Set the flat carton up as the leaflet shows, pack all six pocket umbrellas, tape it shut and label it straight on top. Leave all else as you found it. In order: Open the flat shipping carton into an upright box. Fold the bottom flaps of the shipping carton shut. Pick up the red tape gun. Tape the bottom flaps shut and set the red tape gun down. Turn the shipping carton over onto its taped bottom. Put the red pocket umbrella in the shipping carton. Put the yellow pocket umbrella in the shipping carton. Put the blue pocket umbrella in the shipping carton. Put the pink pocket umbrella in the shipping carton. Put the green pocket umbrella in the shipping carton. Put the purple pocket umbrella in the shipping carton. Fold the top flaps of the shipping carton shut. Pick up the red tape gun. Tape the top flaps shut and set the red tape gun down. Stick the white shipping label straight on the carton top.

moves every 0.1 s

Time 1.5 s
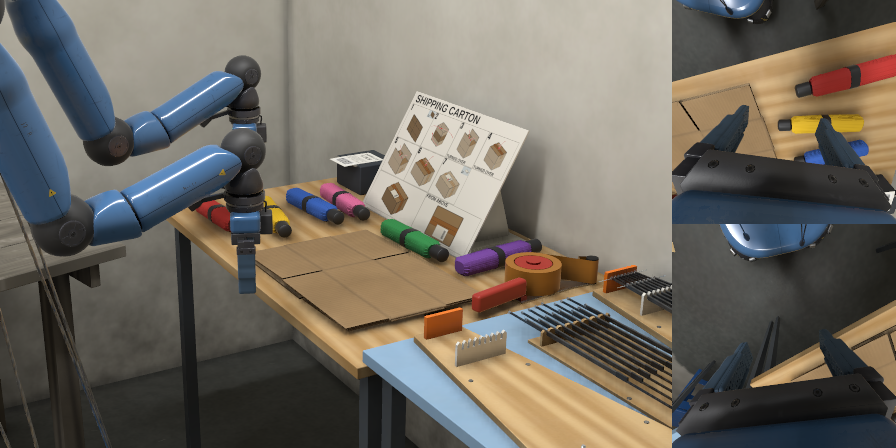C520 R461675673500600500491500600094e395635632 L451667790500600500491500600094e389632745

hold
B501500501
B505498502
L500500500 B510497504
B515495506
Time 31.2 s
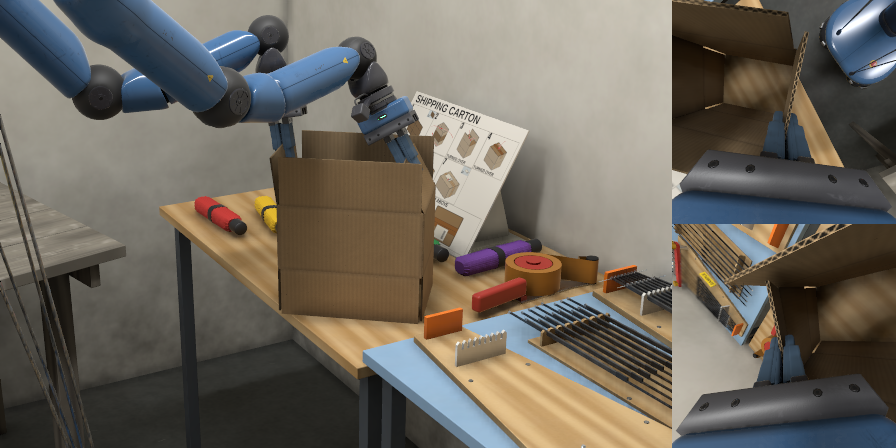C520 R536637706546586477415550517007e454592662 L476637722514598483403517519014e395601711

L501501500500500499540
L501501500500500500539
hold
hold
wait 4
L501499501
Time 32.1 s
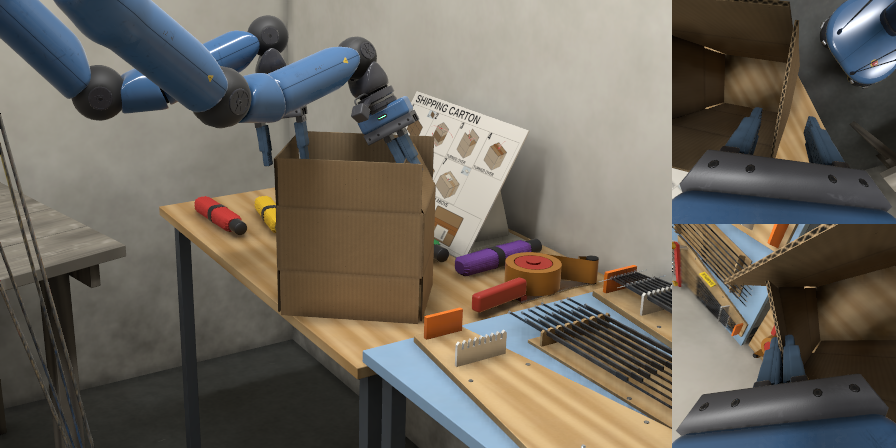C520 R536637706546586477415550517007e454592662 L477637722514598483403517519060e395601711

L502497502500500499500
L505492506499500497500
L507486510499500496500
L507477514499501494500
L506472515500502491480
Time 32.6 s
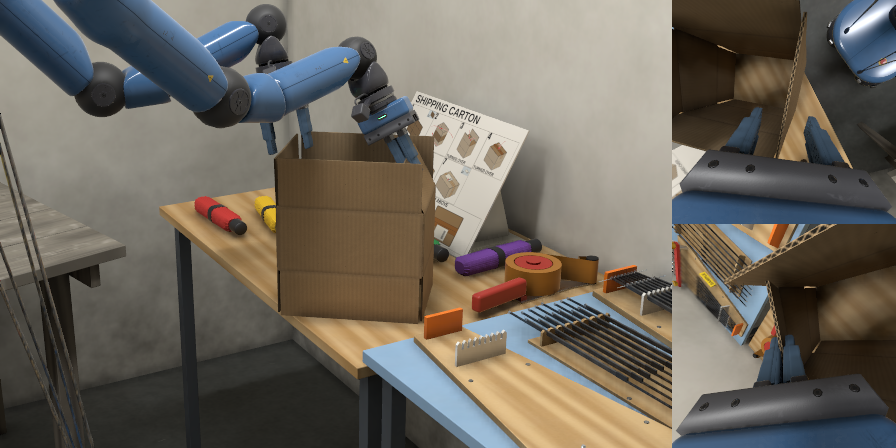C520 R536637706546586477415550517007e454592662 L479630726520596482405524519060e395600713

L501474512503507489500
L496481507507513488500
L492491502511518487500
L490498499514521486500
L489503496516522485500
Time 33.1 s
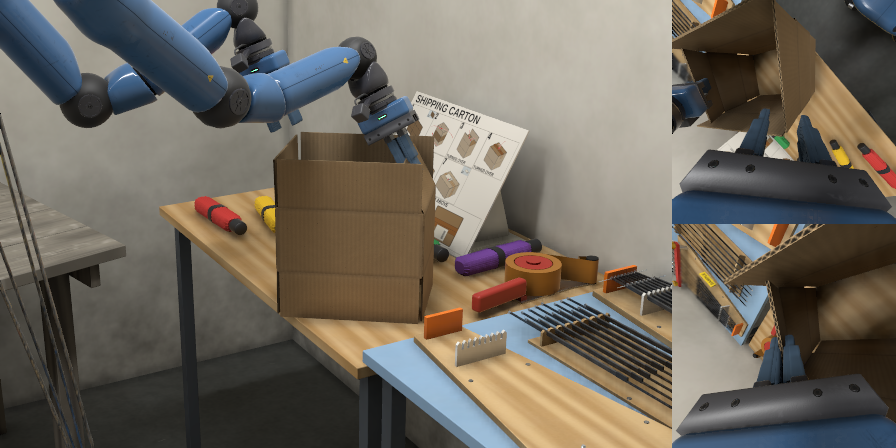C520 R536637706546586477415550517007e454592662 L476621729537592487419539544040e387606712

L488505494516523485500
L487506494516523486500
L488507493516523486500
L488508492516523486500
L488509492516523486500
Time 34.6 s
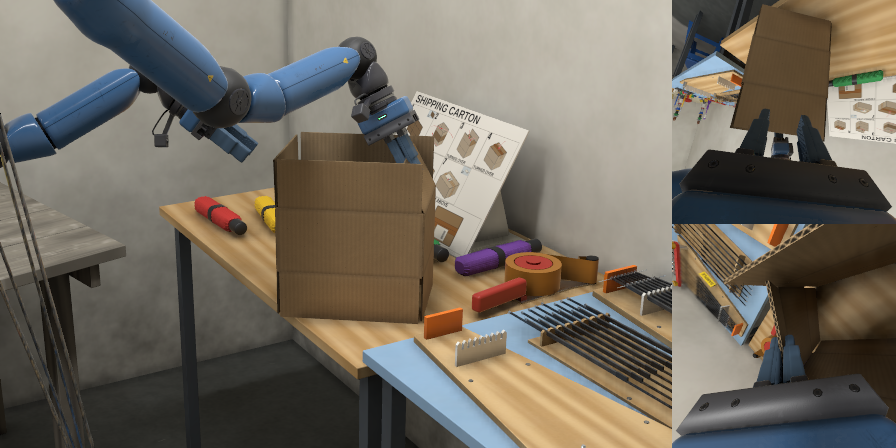C520 R536637706546586477415550517007e454592662 L460631719578561486518499598040e345621698

hold
hold
L501500499
L501499498
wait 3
L504502498
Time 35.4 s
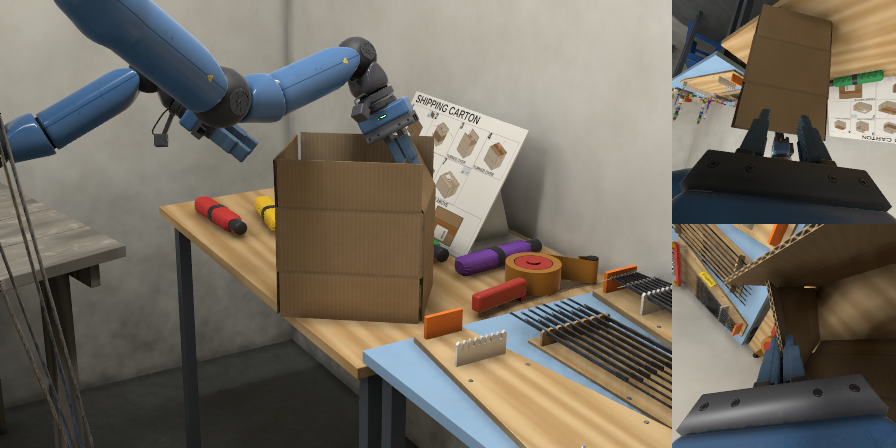C520 R536637706546586477415550517007e454592662 L460631718578561486518499598040e345621698

L510504495
L517507490
L522510487
L526510487
L527508489
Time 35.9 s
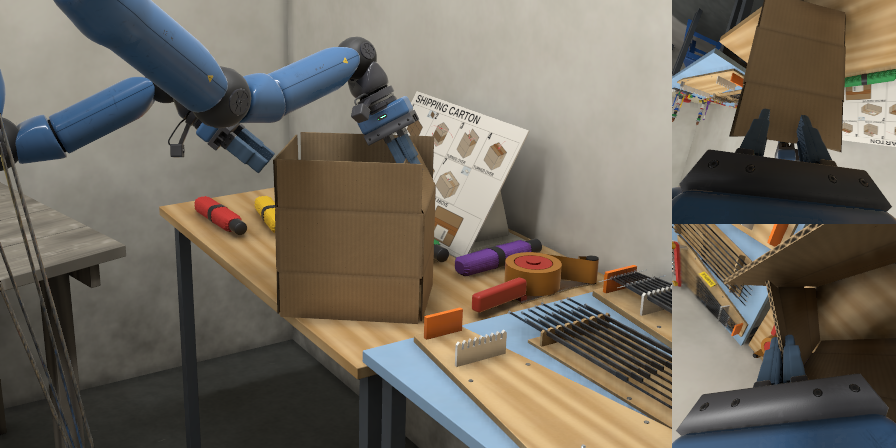C520 R536637706546586477415550517007e454592662 L470635713578561486518499598040e351621699

R502504500 L527505491500501500500
L526503493
L527502494
R500503500500500501540 L527501495
R499503500500500501540 L526501495
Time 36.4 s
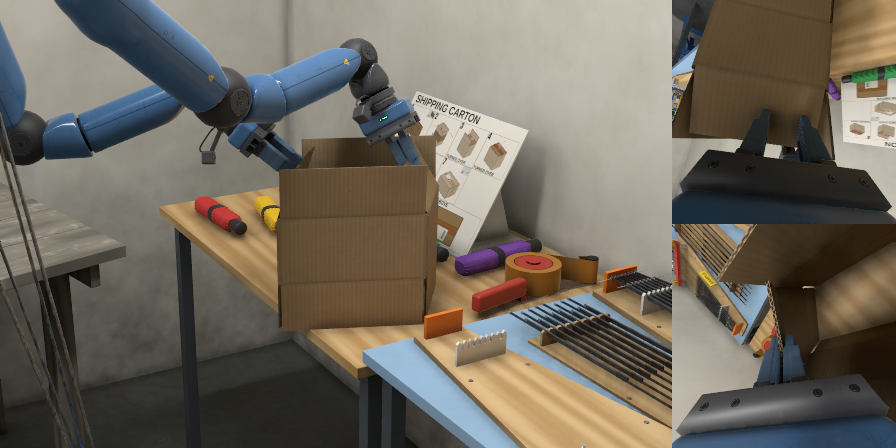C520 R536638706546586477415550516007e454591662 L484637709578561485519499598040e362618701

R499502499500500501540 L525502495
R498502499500500501540 L520504497
R498501500500500501540 L515506498
R498500501501500502540 L508506499
R498498501502499504540
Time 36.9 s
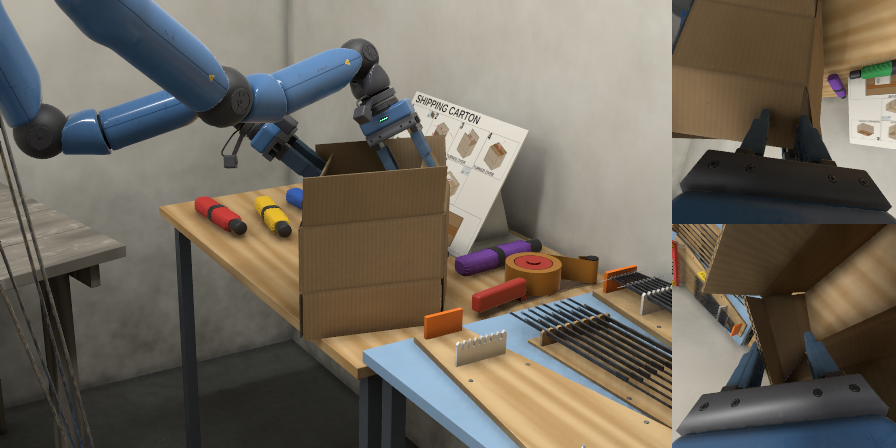C520 R536638706545586478414549517063e454591662 L493638707578561485519499598040e370616701

R497496499504499509531 L501503501500499501500
R496492498507499515500
R494490498510499519500
R493489498510499521500
R491489499509499520500
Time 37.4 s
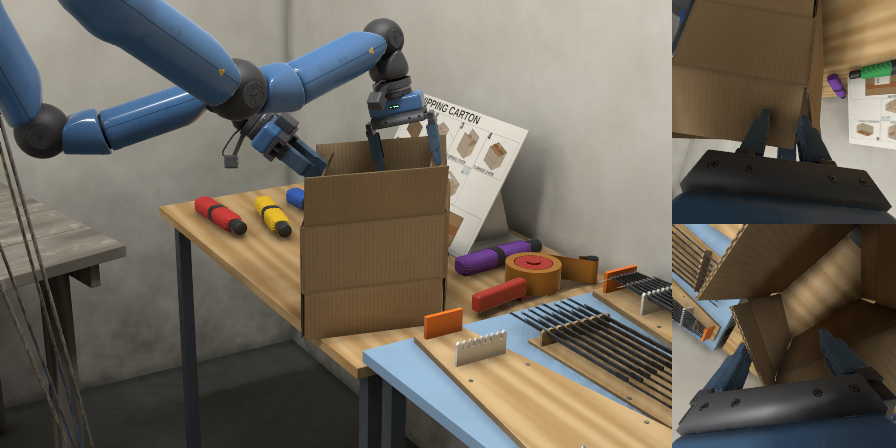C520 R533634706523597490405524519094e462587659 L493638707578561485519499598040e370616701

R488492500508499517500
R483499502506500512500 L500504501
R479505503503500506500 L501505501
R476512504 L502507501
R475519504500500502500 L503508501
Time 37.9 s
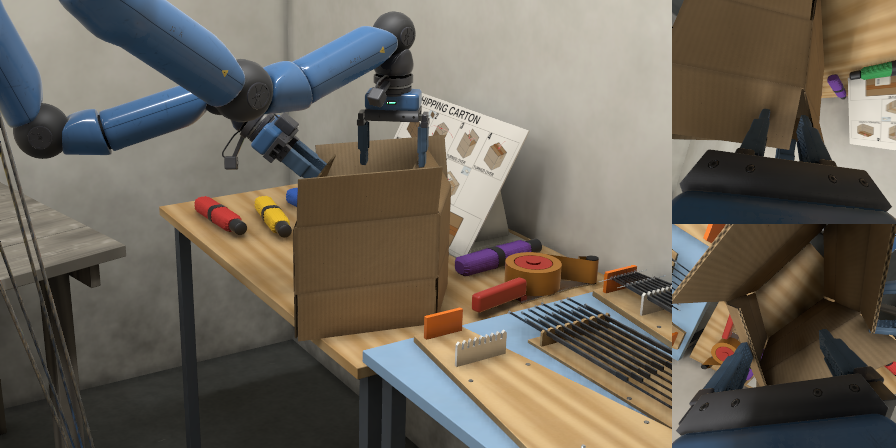C520 R524633707502600501402502519094e462589657 L493639707578561485519500598040e370616701

R477524504 L505512500
R479528503 L506515500
R481532502 L506517500
R481541500 L505519500
R481544500 L504519500
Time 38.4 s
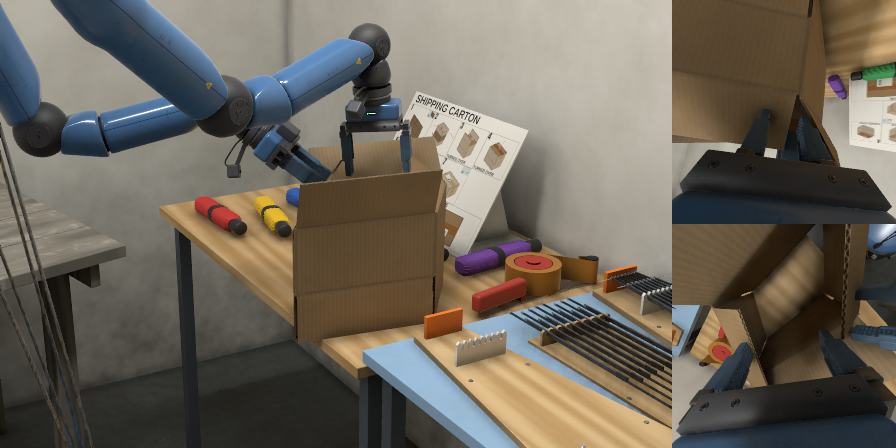C520 R519638708509600501402509519094e456594656 L494641707579559485519500598039e371615701

R505504502500500501500 L505503502500500501500
R506503502500500502500
R505504503
hold
hold
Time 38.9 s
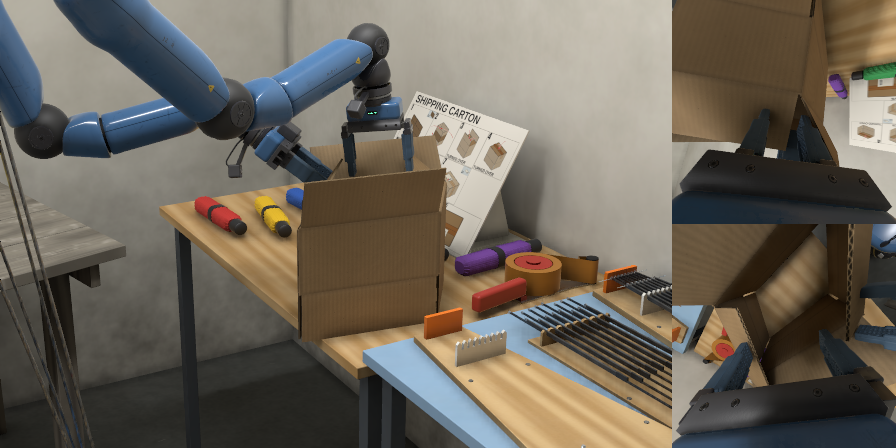C520 R520637709511599500402511519094e456595656 L495641708579559484519501598040e370616701

hold
hold
hold
hold
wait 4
R499501500 L500502501
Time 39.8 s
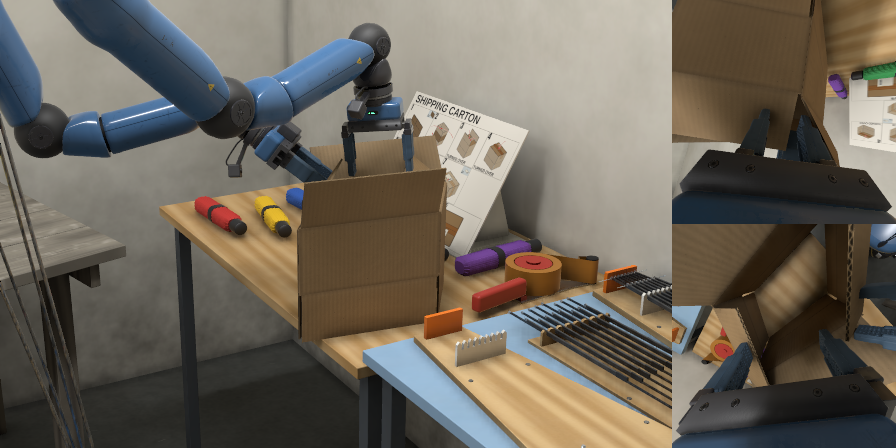C520 R520637709510599501402510519094e456594656 L495641708579559484519500598040e371616701

R499496500 L498501501
R500487500 L494498502
R501480500500500500460 L490495502
R503479501499500498460 L488494503
R504482501497501495460 L488492504
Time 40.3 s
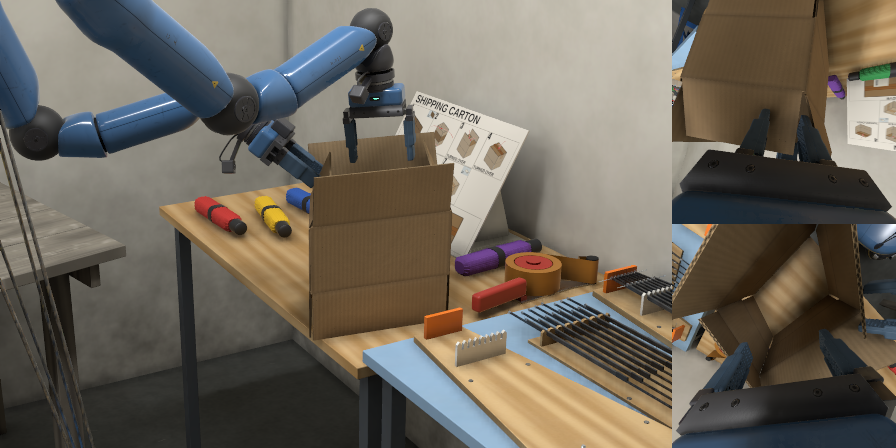C520 R521630709511599500402510518094e457593657 L491639708579560485519500598040e368617701

R506488501495501489500 L486490505
R508496501493501483461 L484491505
R509500502491501481500 L484490507
R509501502491501480500 L483491507
R509501501491501480500 L484491507
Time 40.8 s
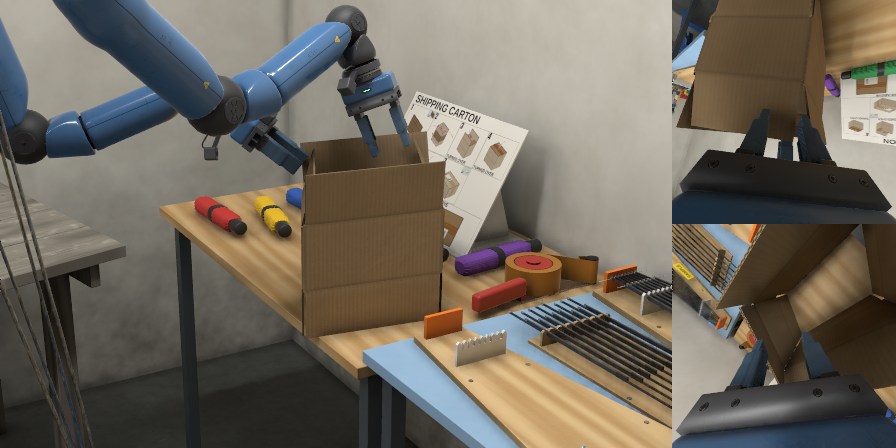C520 R525627710539591487410541517050e451595660 L483634712579560485519500598040e361619701

R508501501491501481500 L485492507
R506500502494500486500 L489494505
R503500501496500491500 L493496503
R502500500
hold
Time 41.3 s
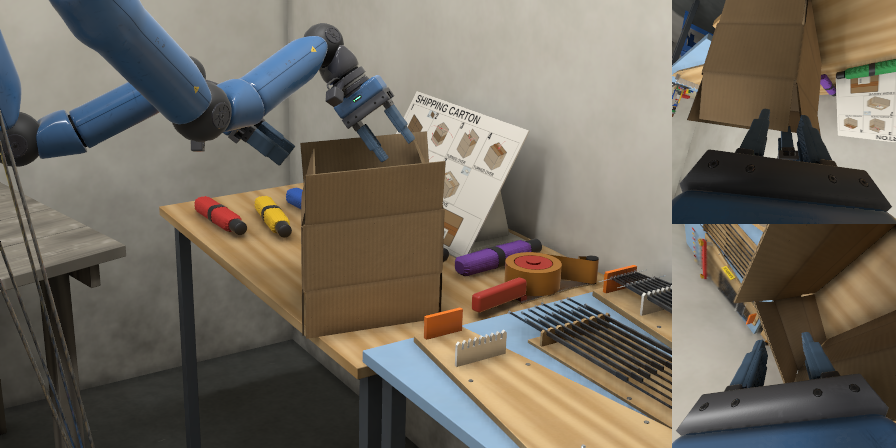C520 R528627711558578477422562512050e446597662 L477631714579560485519500598040e358619701

hold
hold
R501500500500499501485 L500500501499498499482
R503500499500498502500 L501500502497494498500
R505500499500497505500 L503500504495489498500
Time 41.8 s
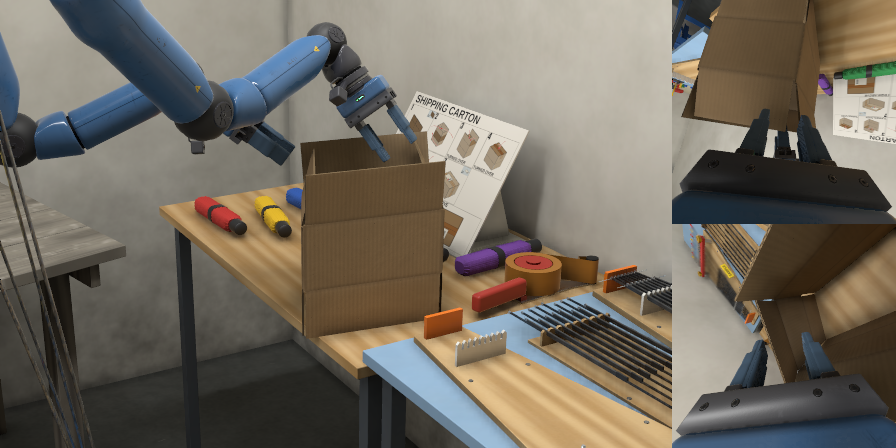C520 R529627710557579479421560511050e446597662 L478631715581558488512503599040e357620701

R507501500501496507500 L504500505493486497500
R510502499501495508500 L505500506492484496500
R510501499501494509500 L505500507491482496500
R510501499501494509500 L504500507491481496500
R509502500501494508500 L505501507491482496500
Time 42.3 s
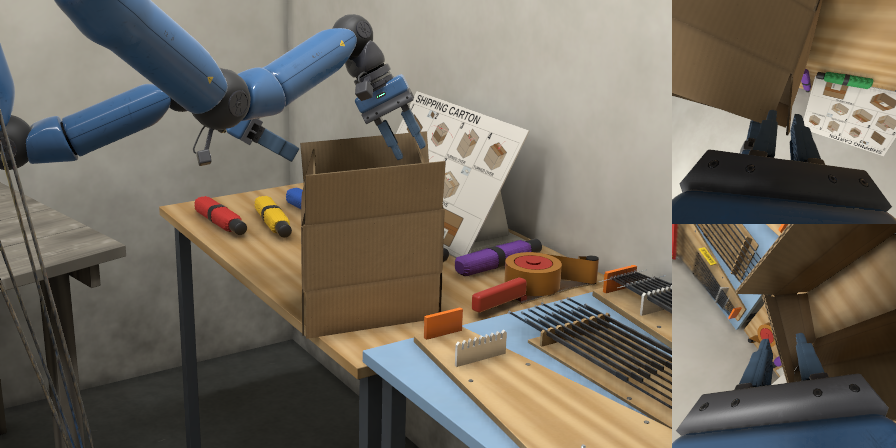C520 R534628710546587484412548504035e453592662 L480631718585552505483518597022e354620699

R509505499500495507500 L508503507493486496500
R509509499500497505500 L511505506495489497500
R510514498500498503500 L514507505497493499500
R510517497 L516509504
R508517497 L516509503
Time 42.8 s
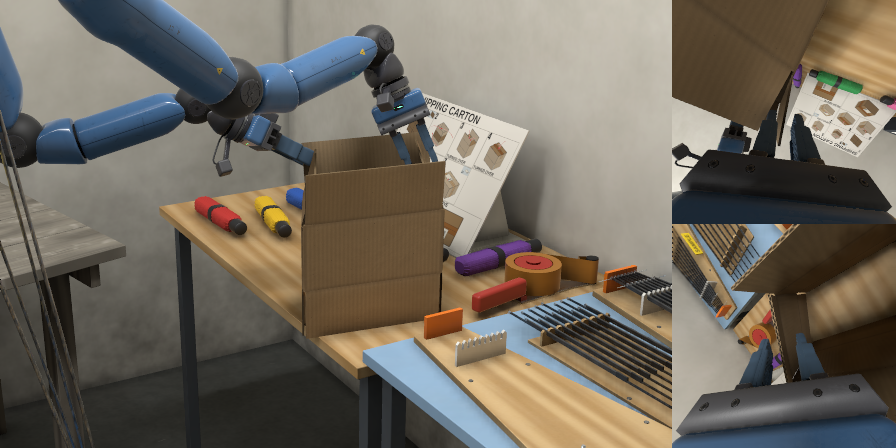C520 R540635709540591487408540498035e459588662 L488635722585549516468526591022e359619699

R506515498501500500465 L514508502499500500478
R505510498 L510505501
R503506499 L506504501
hold
hold
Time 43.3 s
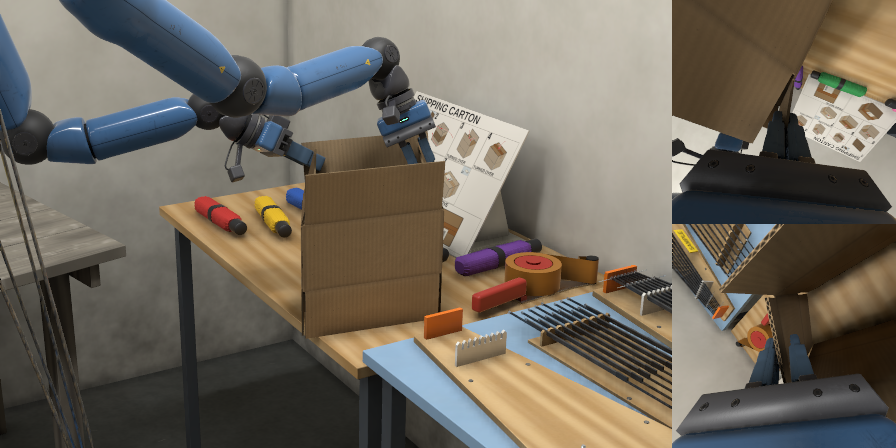C520 R542640709540591488408540499012e460587661 L492638722585549516468527591008e364618700

hold
hold
hold
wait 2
R499499499 L500498502500501500500
R499497498 L499496504499502499500
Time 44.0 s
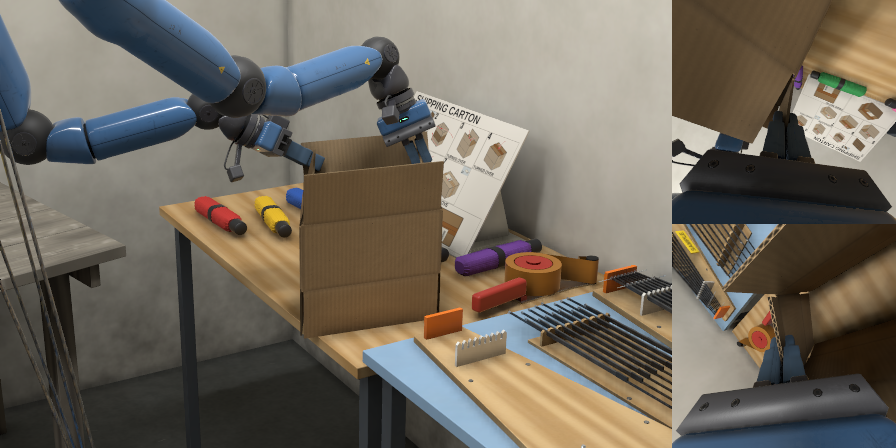C520 R542639708540591487409540499007e460587661 L492638722585550515468527591007e364618700

R500494497500497501500 L497495509498505499500
R500494495499495502500 L494494515497508499500
R500495492499493502500 L490496520496512499500
R500496490500490503500 L489499525495515499500
R499498489500488503500 L488500527494517499500
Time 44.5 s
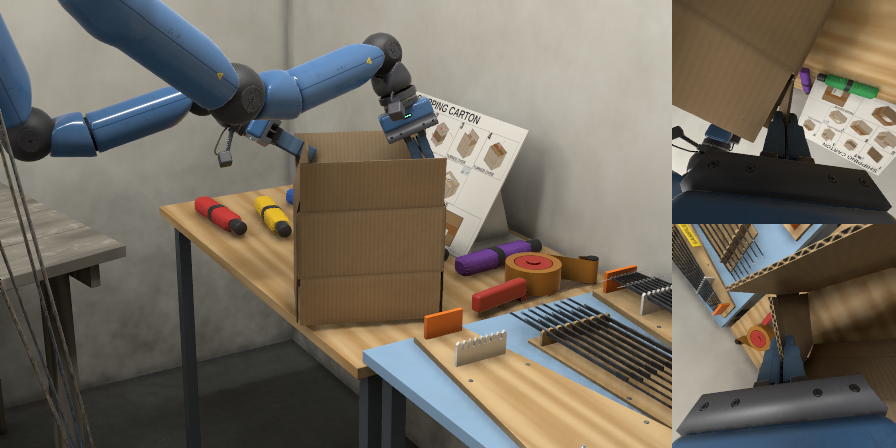C520 R542637706539591490408539492007e460590658 L489636730587549498484532593007e363618705

R498499489500487503500 L488501526494517499500
R498499488500485504500 L487501525494517499500
R497498488499483503500 L487500523494517500500
R495499489499486502500 L490499519495514500500
R494500491500491501500 L493499515497511499500
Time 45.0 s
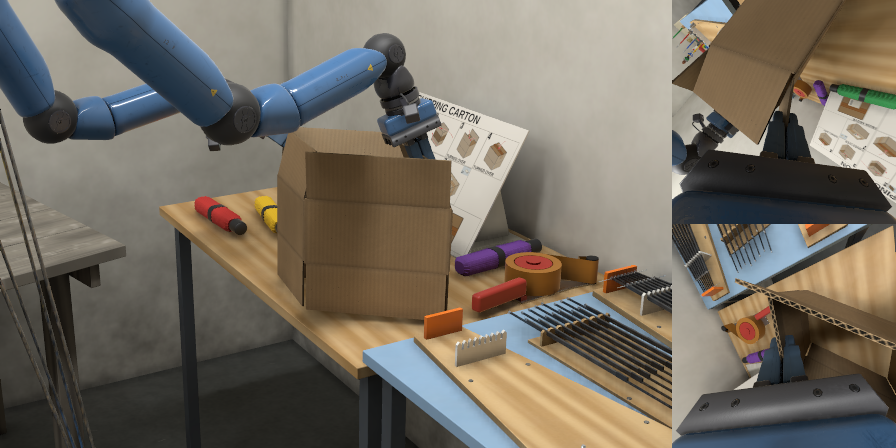C520 R541637699536593499411534468007e458596651 L482636743580547464515542589007e370613719

R495500496500500499500 L499498510501506499500
R494500500501509497500 L505498506504501498500
R494500503501515495500 L509498502506498497500
R494501505500517495500 L512498500507497497500
R494502505500517495500 L513498498508496498500
